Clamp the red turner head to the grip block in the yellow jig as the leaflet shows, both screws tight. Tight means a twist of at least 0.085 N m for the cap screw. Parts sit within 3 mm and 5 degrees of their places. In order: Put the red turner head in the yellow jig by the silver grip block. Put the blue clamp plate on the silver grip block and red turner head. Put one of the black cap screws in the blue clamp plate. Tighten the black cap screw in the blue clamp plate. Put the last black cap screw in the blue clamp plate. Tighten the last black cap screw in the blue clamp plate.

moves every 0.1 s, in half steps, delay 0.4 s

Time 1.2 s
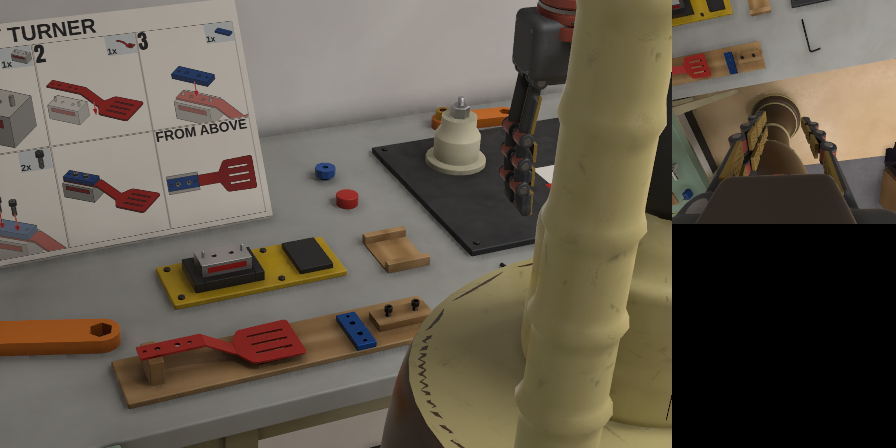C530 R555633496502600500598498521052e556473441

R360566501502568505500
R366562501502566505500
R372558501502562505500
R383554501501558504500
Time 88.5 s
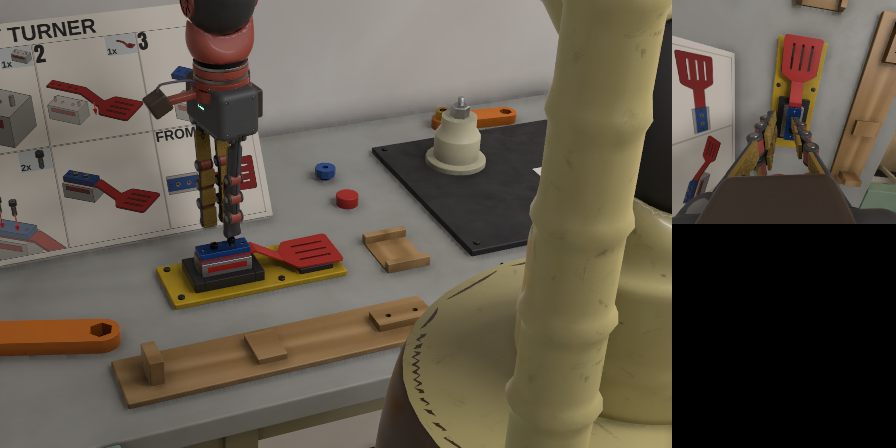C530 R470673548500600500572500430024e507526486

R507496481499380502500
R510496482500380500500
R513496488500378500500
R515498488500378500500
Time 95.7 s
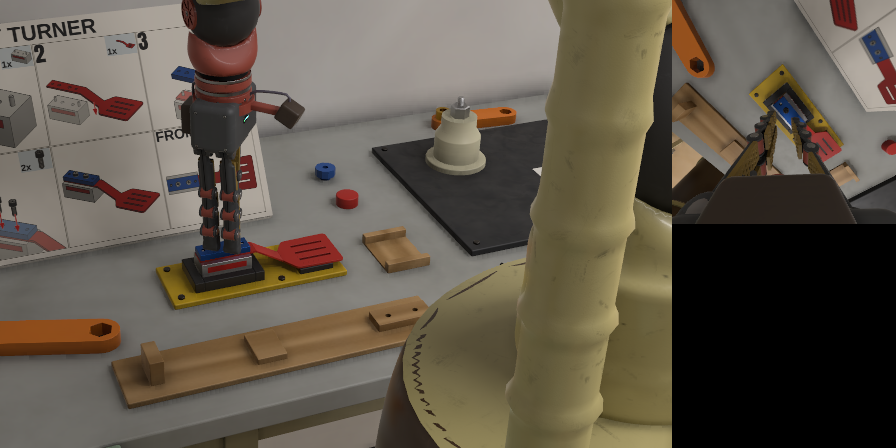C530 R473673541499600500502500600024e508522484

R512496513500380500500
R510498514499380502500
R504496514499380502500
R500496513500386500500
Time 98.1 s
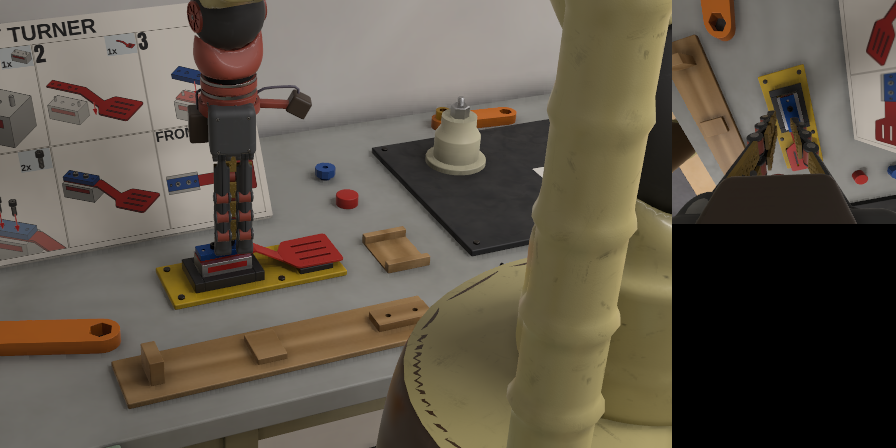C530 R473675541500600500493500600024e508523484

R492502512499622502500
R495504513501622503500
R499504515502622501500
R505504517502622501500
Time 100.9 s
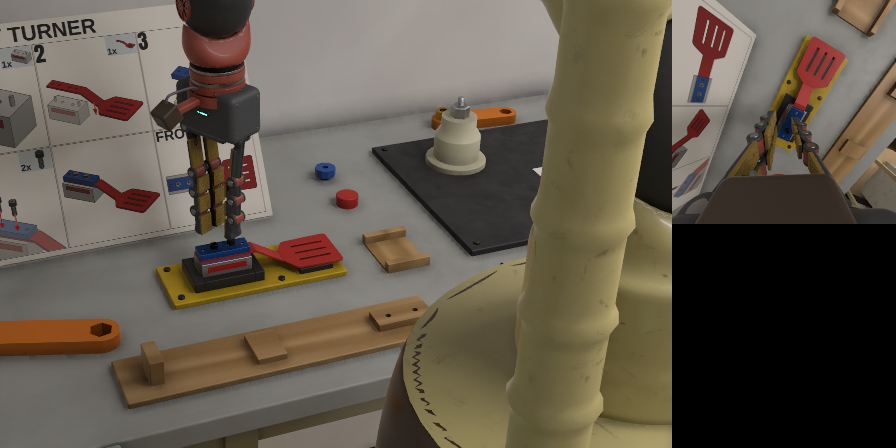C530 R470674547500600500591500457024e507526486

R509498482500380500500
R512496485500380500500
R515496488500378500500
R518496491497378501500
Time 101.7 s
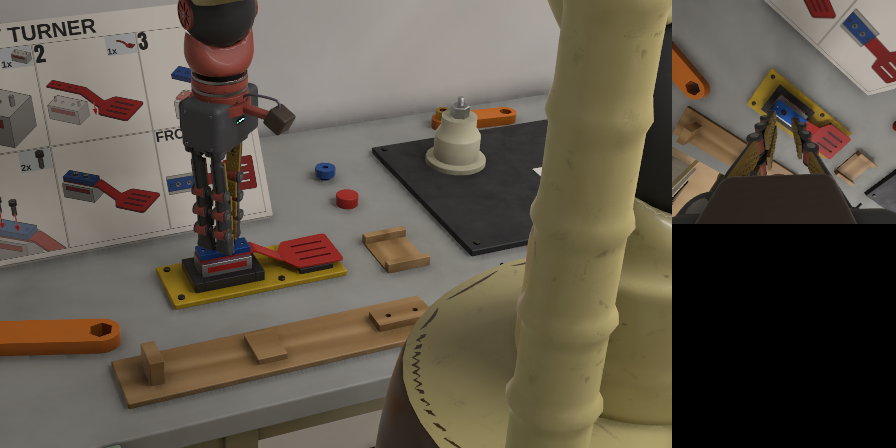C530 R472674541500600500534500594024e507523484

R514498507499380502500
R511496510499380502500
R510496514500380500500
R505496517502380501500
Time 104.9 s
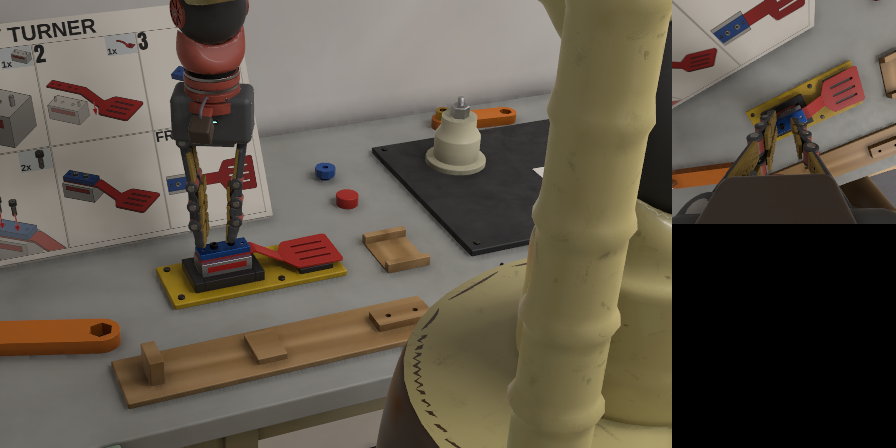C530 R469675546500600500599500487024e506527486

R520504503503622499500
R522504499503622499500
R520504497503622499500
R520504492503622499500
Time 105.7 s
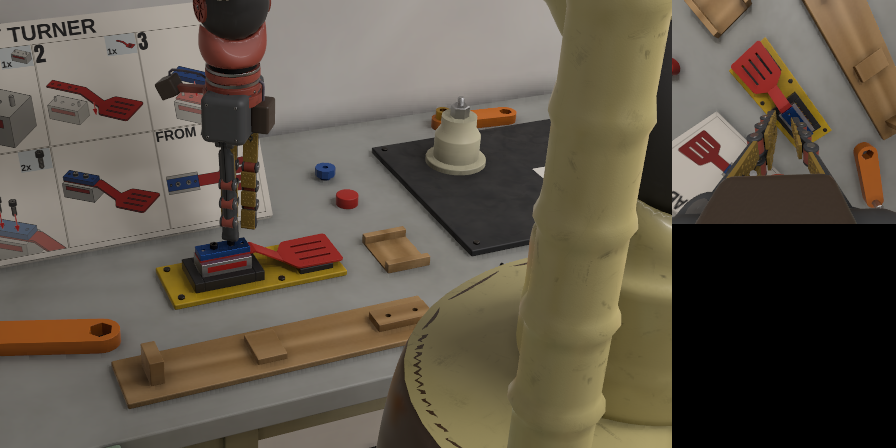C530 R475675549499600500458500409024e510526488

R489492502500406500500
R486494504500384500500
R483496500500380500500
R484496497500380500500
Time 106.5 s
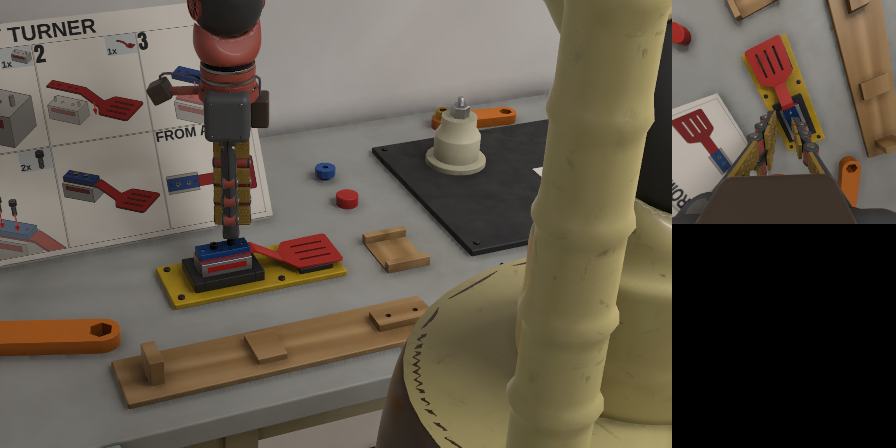C530 R472674549500600501514501401024e509526487

R494496481500380500500
R498496480500380500500
R503498480500380500500
R506498483499380502500
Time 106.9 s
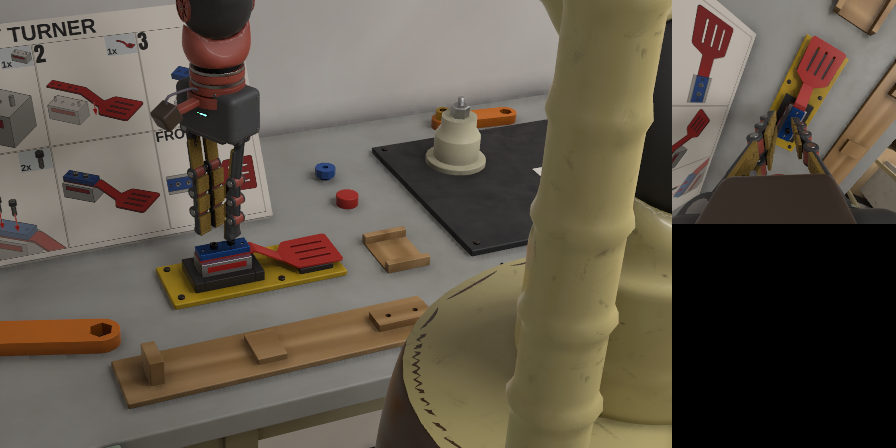C530 R470674547500600500585501448024e507526487

R510496484499380502500
R513496488500380500500
R517496489500378500500
R518498491500378500500
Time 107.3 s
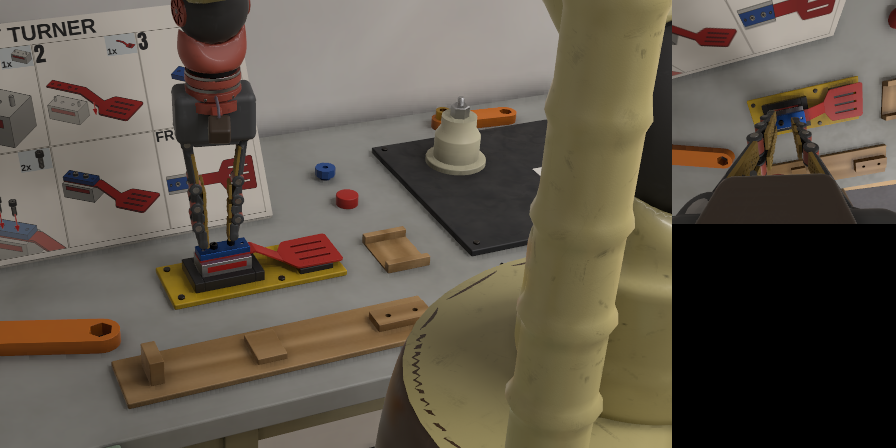C530 R469674543500600500595500533024e506525485

R519496494500380500500
R518496498500380500500
R516496502500380500500
R515498505500380500500
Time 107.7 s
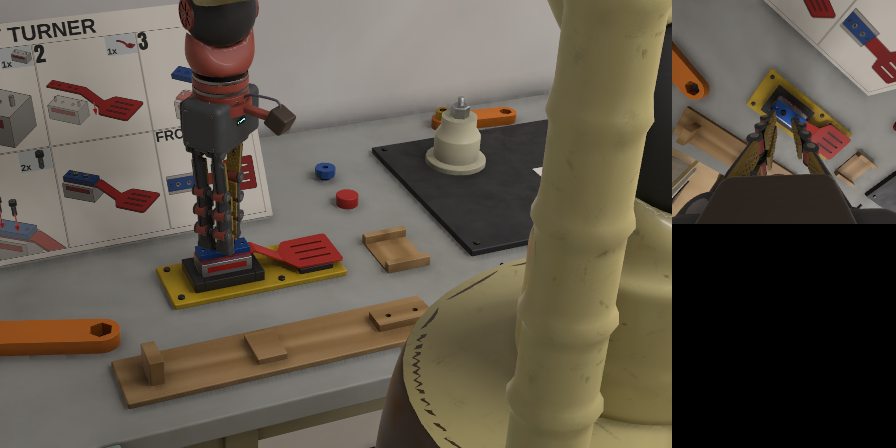C530 R472674541500600500524500597024e508523484

R514498509500380500500
R512498513500380500500
R510496514499380502500
R504496514499380502500
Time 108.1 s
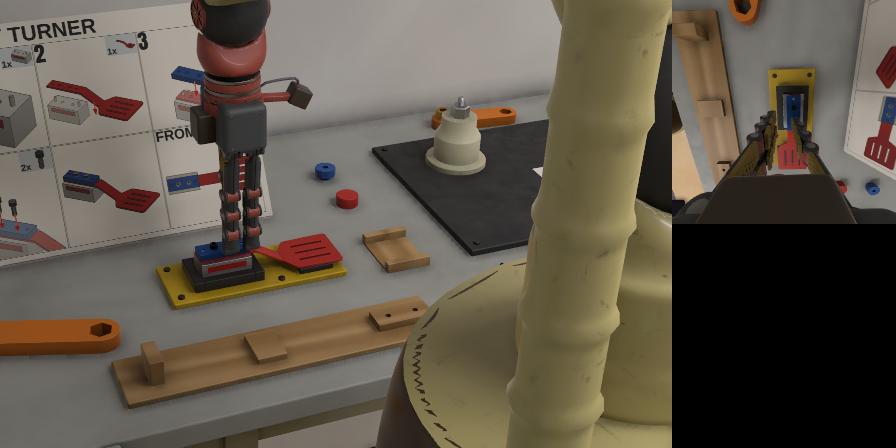C530 R475674541500600500449500586024e509522484

R500496513500388500500
R500496506500428500500
R499496502500472500500
hold
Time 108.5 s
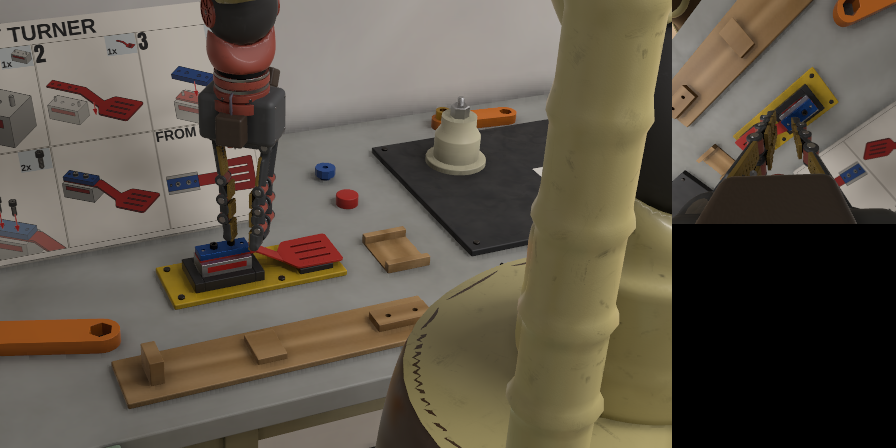C530 R477674544500600500401500516024e511523486

hold
R501502496
R501508496500508500500
R501508490500550500500
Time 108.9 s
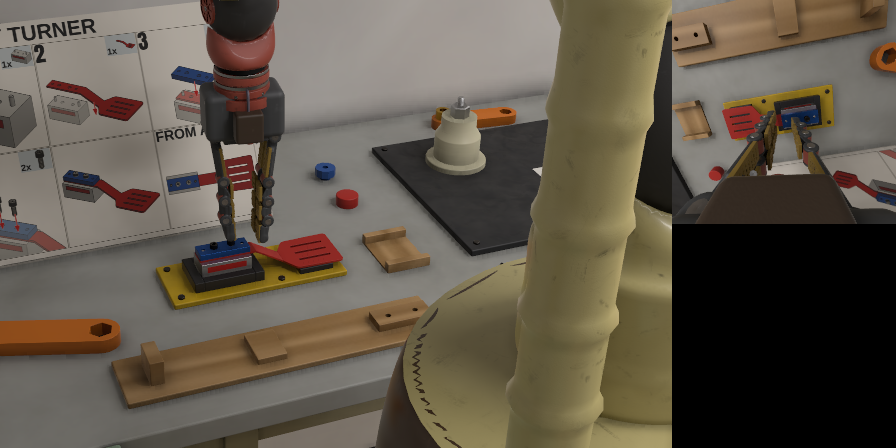C530 R477674546501600500404500473024e511524487

R501504485501594498500
R500504483501616498500
R498504482501622498500
R493504483501622498500
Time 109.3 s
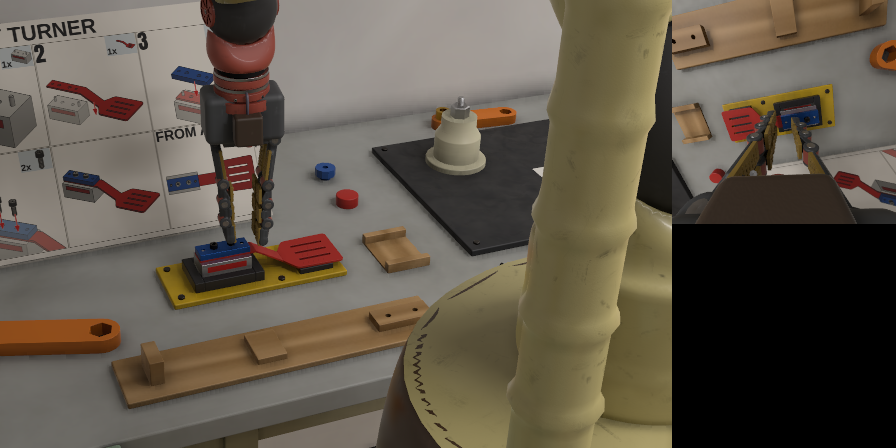C530 R477675546500600500402500479024e510525487

R491504484498622499500
R489504488498622499500
R489502490498622499500
R487502493498622499500
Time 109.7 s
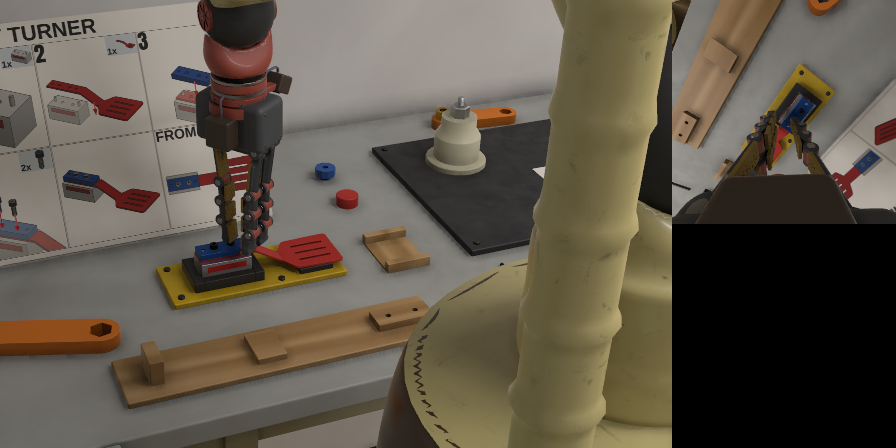C530 R476675543500600500419500558024e510524486

R487502495500622500500
R485504499500622500500
R486504504499620502500
R488504509499620502500
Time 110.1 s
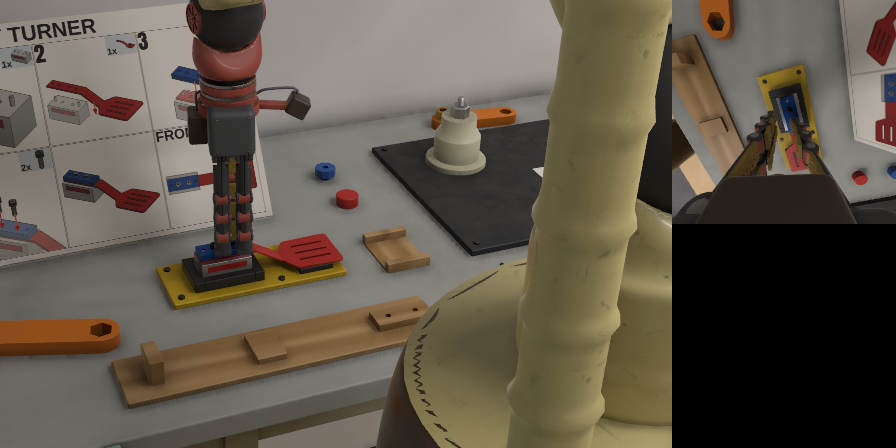C530 R473675541500600500504500600024e508524484

R492504512499622502500
R495504513499622502500
R499504515502622501500
R503504516502622501500
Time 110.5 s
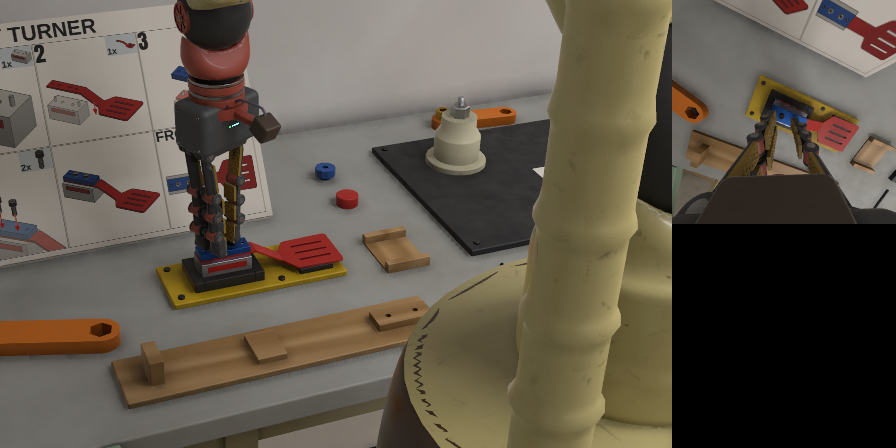C530 R470675542500600500573500569024e506525484

R507504515502622501500
R512504513502620501500
R515504512502620501500
R516504508502622501500
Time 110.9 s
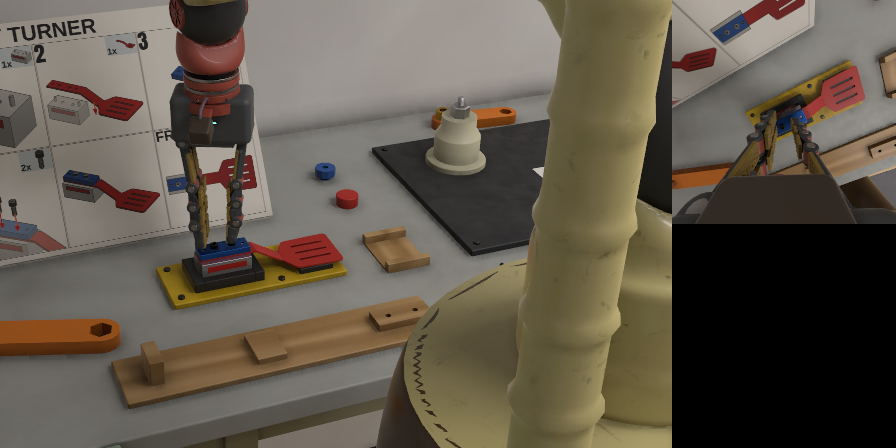C530 R469675545501600500599499487024e506527486

R520504505503622499500
R522504499503622499500
R521504495503622499500
R520504492503622497500
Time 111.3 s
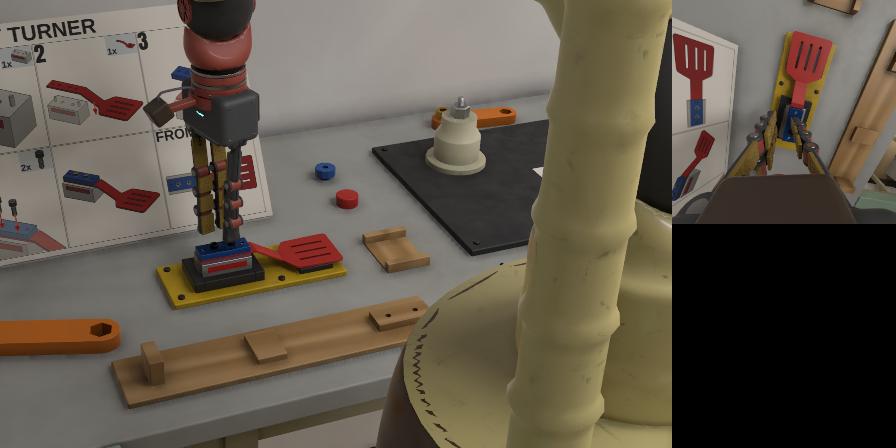C530 R471675549500600499544499410024e508528488

R517502489501612496500
R512496491501572498500
R506492496501520498500
R498490499501460498500
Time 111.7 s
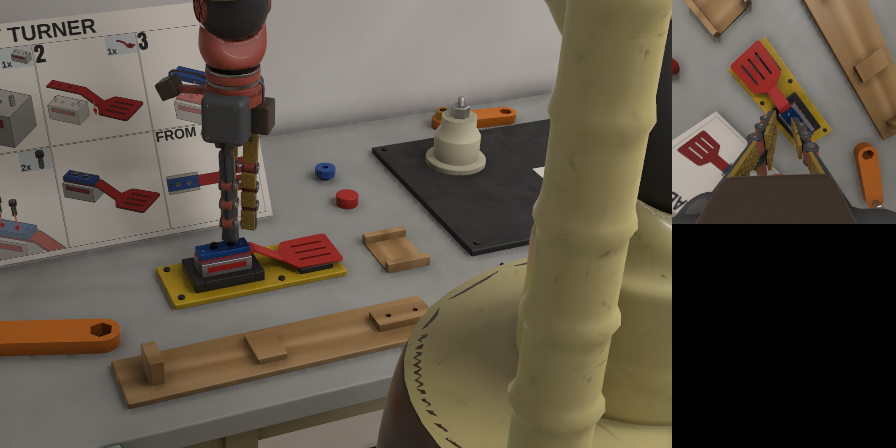C530 R474675549499600500468500405024e509527488

R489492502500412500500
R485494501500390500500
R485496499500386500500
R486496497500386500500
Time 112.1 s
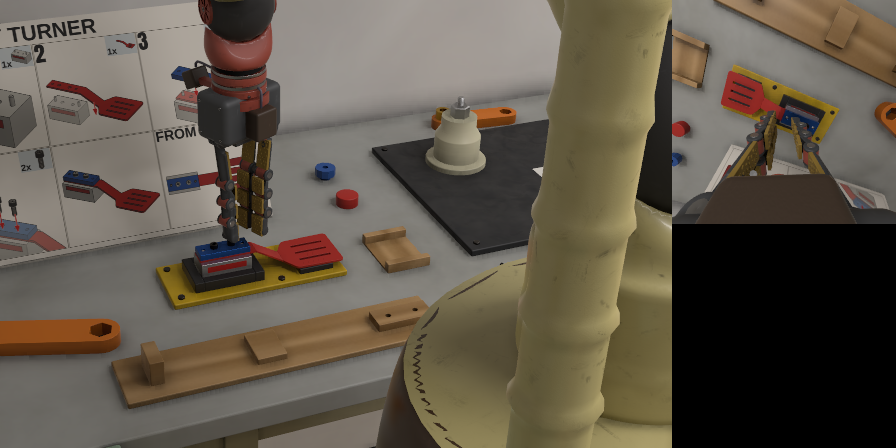C530 R476675548500600500442501419024e510525487

R487496495499388502500
R486496491499388502500
R487496489500386500500
R490496486500386500500
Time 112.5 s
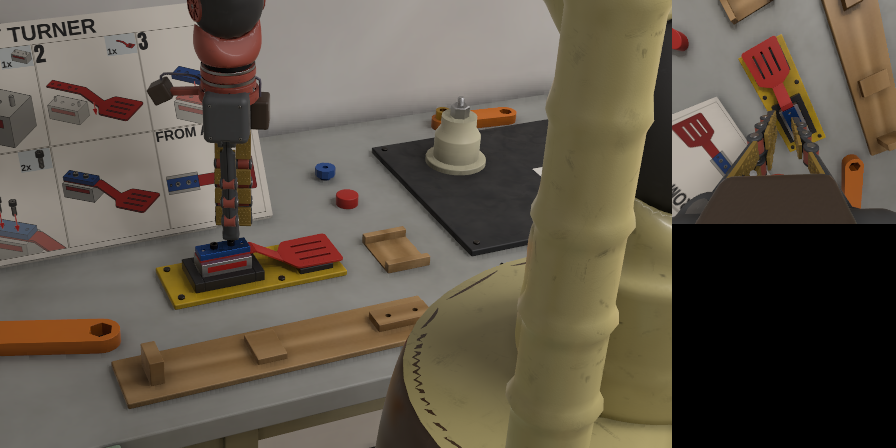C530 R472674549500600501519501402024e508526487

R493496483500386500500
R498496482499388502500
R500498481497388501500
R504498482500386500500
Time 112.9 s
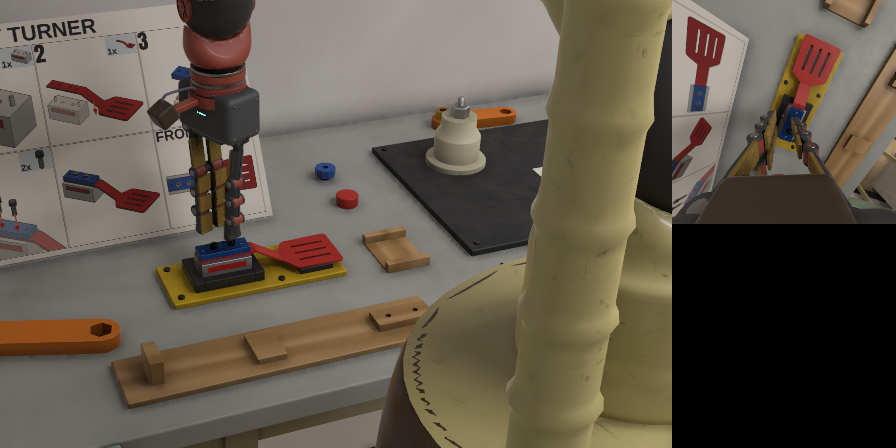C530 R470674548500600501580500440024e507526487

R506498483500386500500
R510496484500386500500
R513496488499386502500
R514496490499388502500
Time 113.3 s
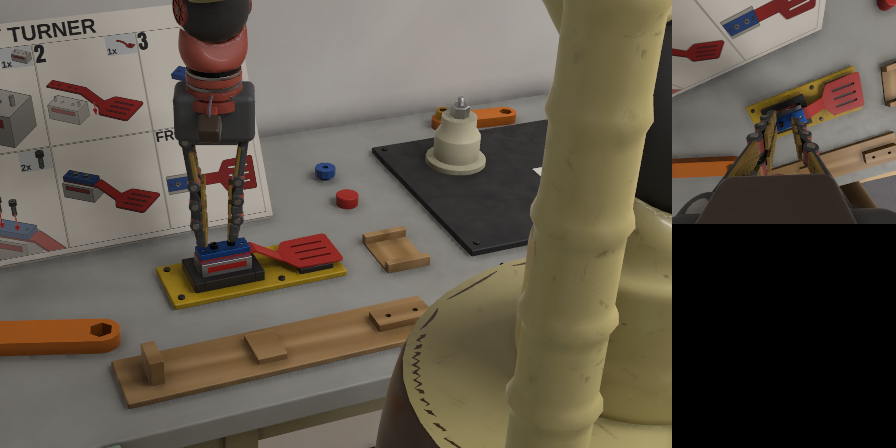C530 R469674544500600500598501518024e507525485

R518496491500388500500
R517496495500386500500
R518496498500386500500
R516498502500386500500
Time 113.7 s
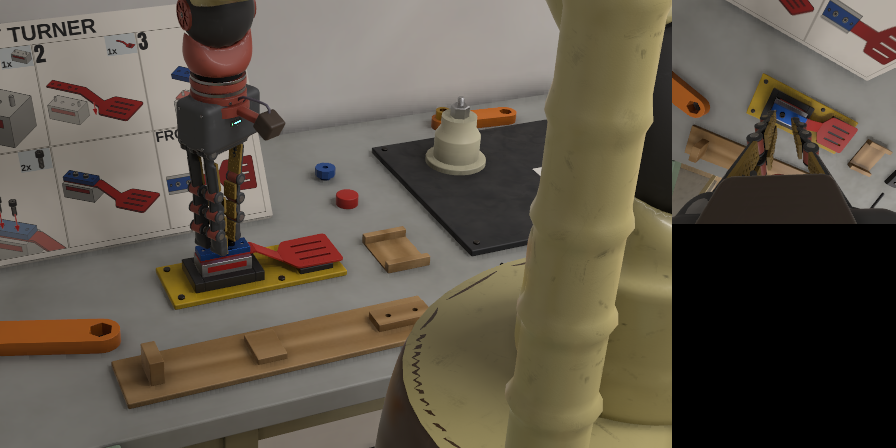C530 R471674541499600500553501585024e507524484

R515498505500386500500
R514498509500388500500
R512496508499394502500
R507496505500432500500
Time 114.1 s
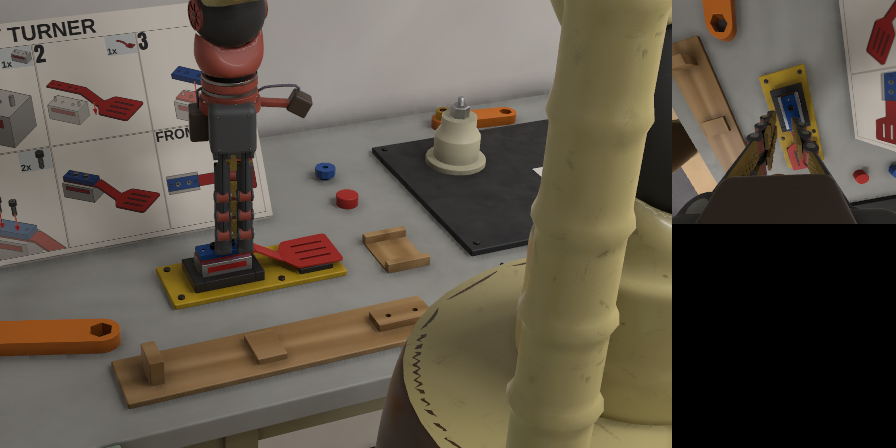C530 R475674541500600500463500593024e509523484

hold
R501496498500496500500
hold
hold
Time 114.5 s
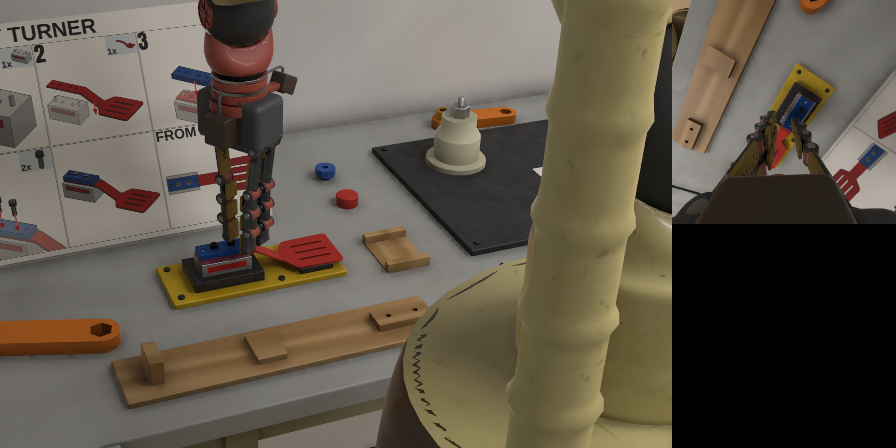C530 R477674543500600499413500549024e510523485

R501504498
R499508497500508500500
R496506492500548500500
R492504487501590498500
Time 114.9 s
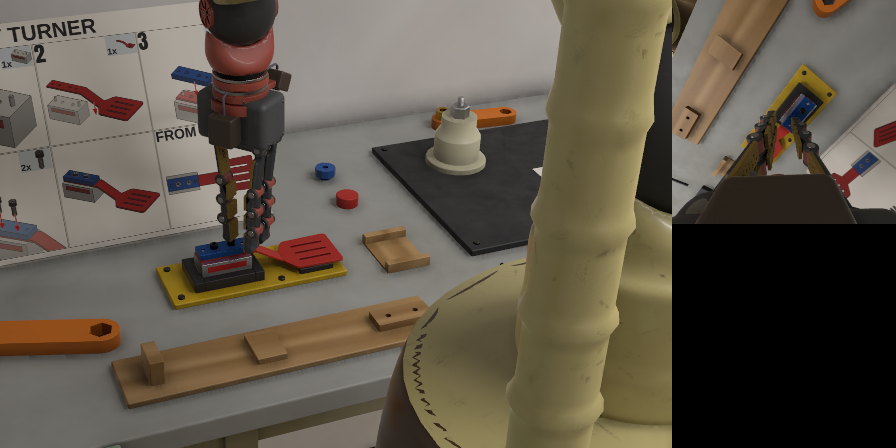C530 R477674543500600500411501545024e510523485

R490504486501610498500
R488504487500614500500
R486504491500616500500
R486502493498616499500
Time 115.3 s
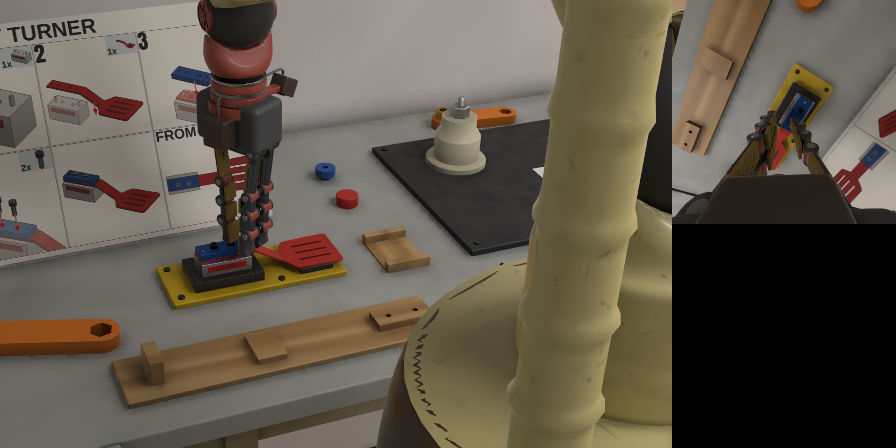C530 R476675542500600500423500564024e510524486

R484502497497616501500
R485504501499616502500
R487504506500614500500
R488504509500614500500
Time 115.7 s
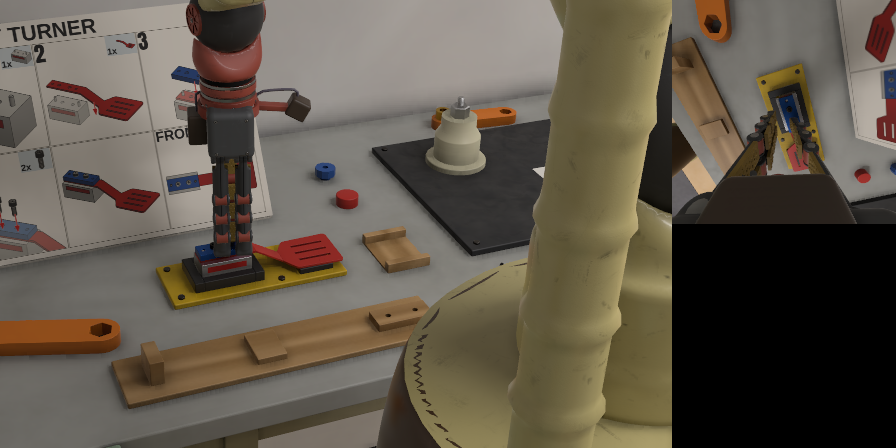C530 R473675541500600501496499600024e508524484

R492502510499616502500
R493504513501614503500
R497506514501608503500
R502510513502600501500
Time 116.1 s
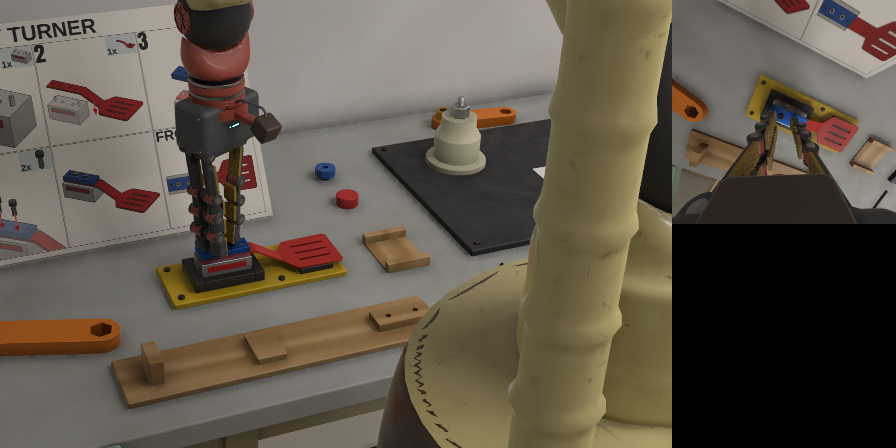C530 R470675542501600500571499570024e506525485

R507514511500596500500
R507516509499594502500
R508516507501580503500
R507516505502562501500
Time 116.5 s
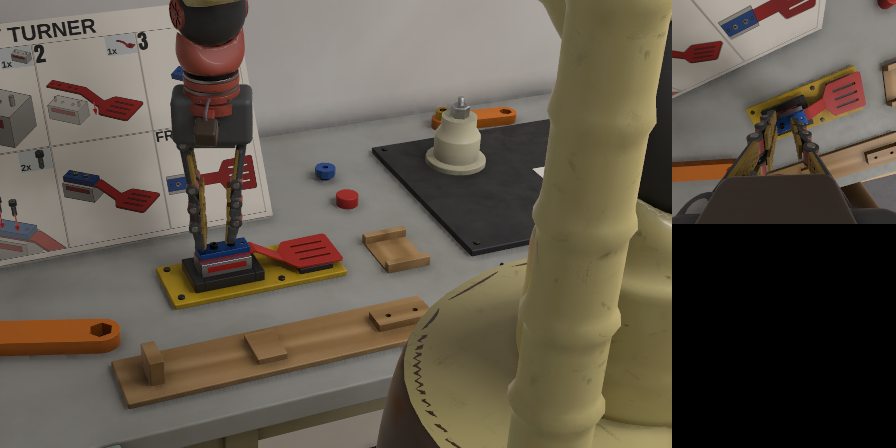C530 R469675545500600500600500497024e506527486

R506514502502554501500
R506514502502554501500
R508514503502554501500
R508514503502554501500
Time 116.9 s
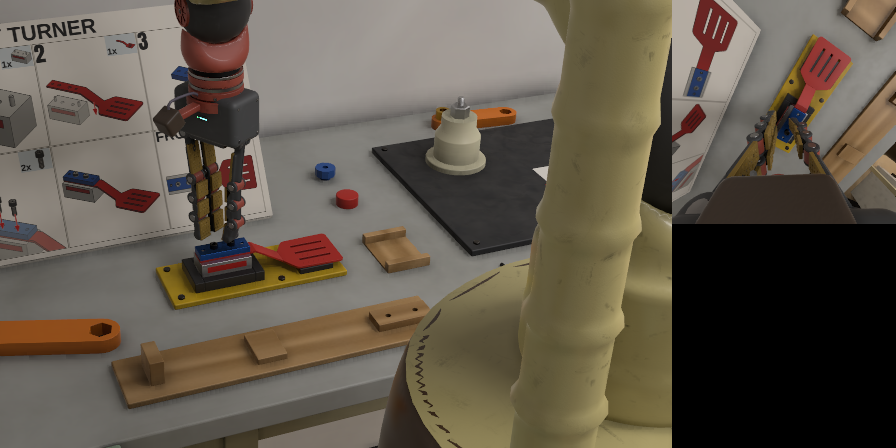C530 R470676548500600499577499436024e506529488

R510514501504554501500
R510512501504550501500
R509506499502532501500
R504498499
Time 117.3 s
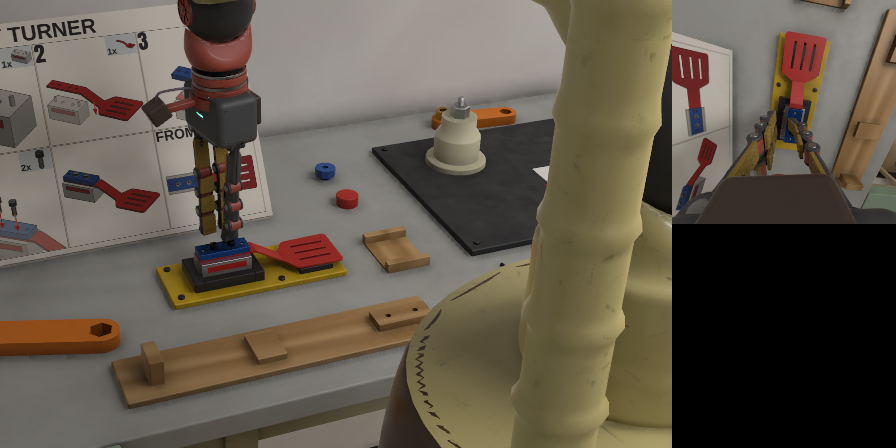C530 R471676549501600499552499414025e507529488

R504490499
R505486498502500501492
R506486494
R508490490
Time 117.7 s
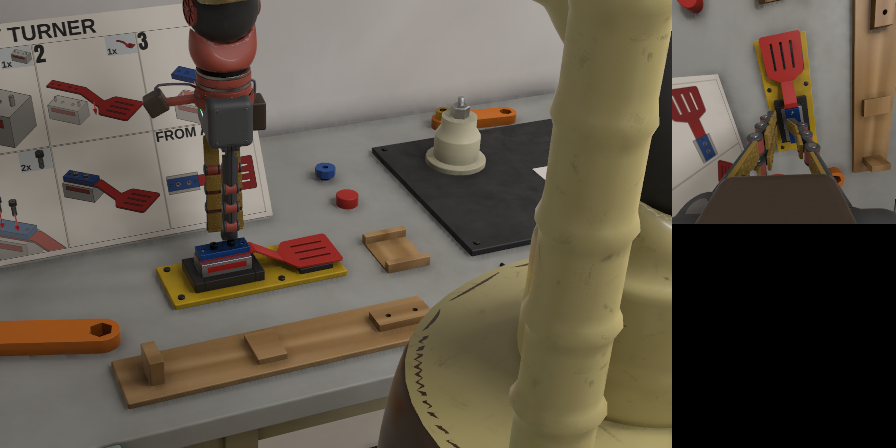C530 R472676549500600499526499403024e508529488

R510494484
R513496481
R512498483
R508498488
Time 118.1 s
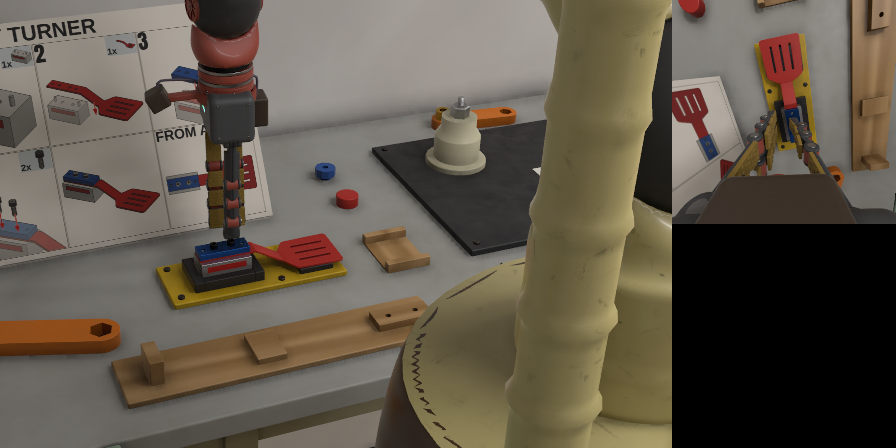C530 R472675549500600500526500403024e508527488

Re490498509
hold
hold
R501496496
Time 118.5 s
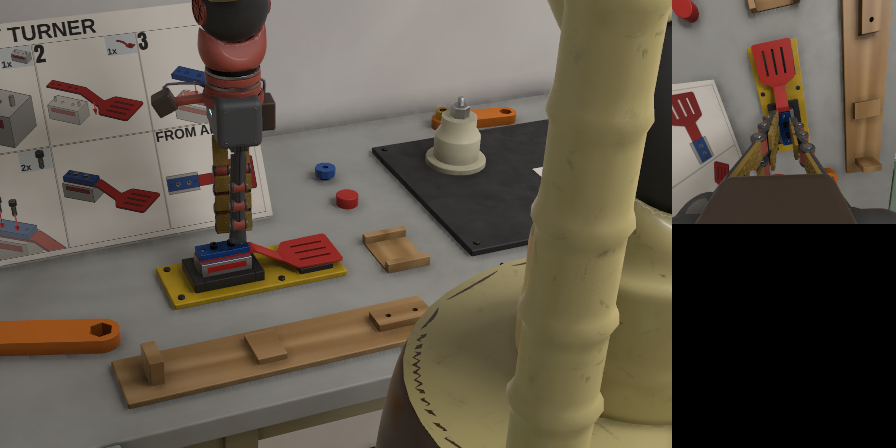C530 R475674546500600500526500403017e509525486

hold
hold
R501500498
R500502500
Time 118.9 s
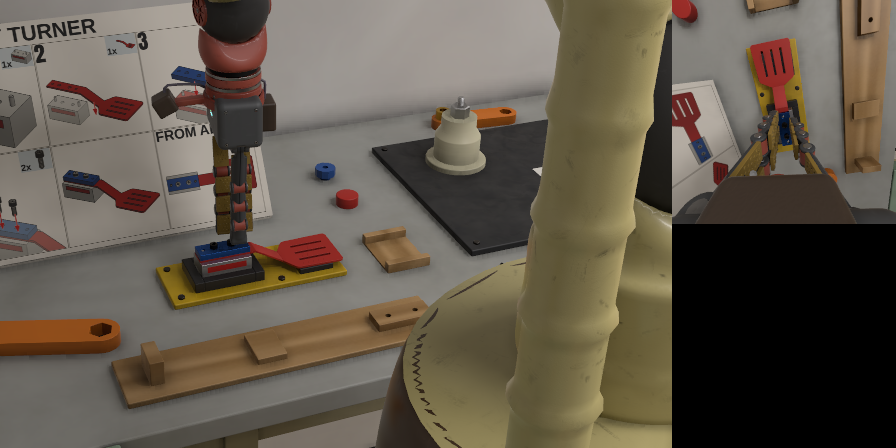C530 R475674545500600500526500403017e509524487

R501506498
R501506498
R501506496
R501502498502500501483
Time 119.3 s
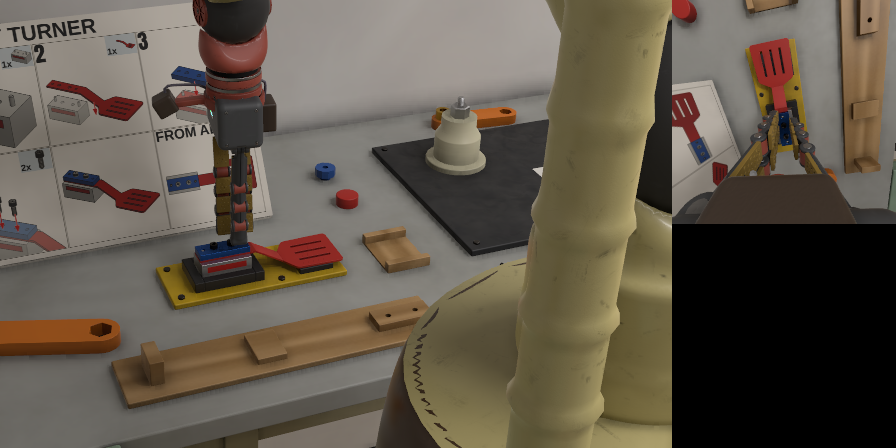C530 R475675545500600500526500403017e509524487

hold
hold
hold
hold
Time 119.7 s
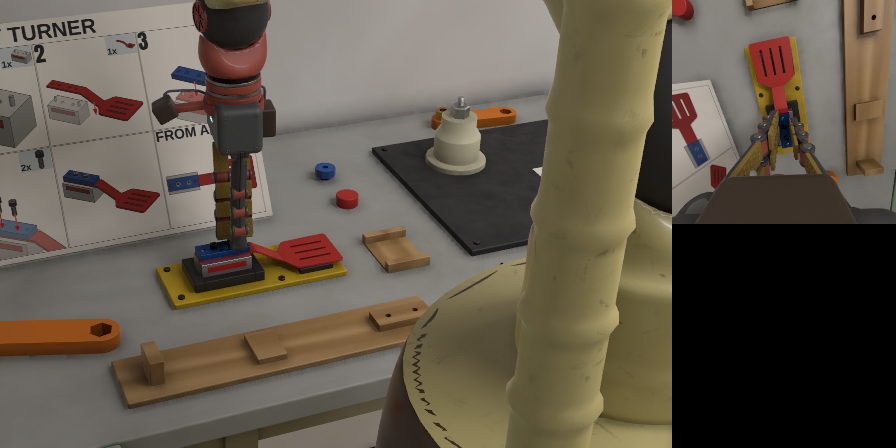C530 R475677545500600500526500403017e509525487

hold
hold
hold
R501496498500504500500
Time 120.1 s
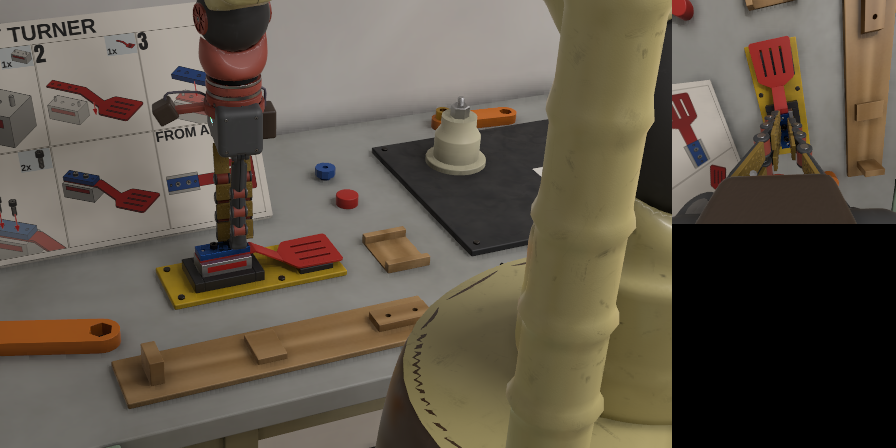C530 R475677545500600500526501403009e509525487

R501496496500518500500
R501496496500532500500
R499496496500540500500
R499496496500542500500
